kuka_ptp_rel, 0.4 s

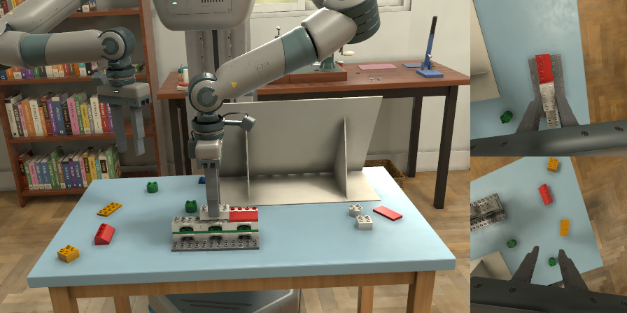R joints 57 36 -86 126 -121 93 109, 419 -128 164, 0 0 -100, -34 -94 0, 46. L joints 70 26 -105 93 70 -69 -8, 564 112 82, 0 0 -100, 99 15 0, 31. Torso joints 844. Base. Camera 1476 335 557, -92 -17 -36, -17 98 -5

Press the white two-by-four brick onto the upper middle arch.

R: PTP_REL {A1 0.03, A2 -0.03, A3 0.03, A4 -0.26, A5 0.11, A6 -0.09, A7 -0.20}
L: PTP_REL {A1 -1.26, A2 -0.63, A3 -0.17, A4 -1.93, A5 -0.58, A6 0.98, A7 -0.80}
L: GRIP(0.0)
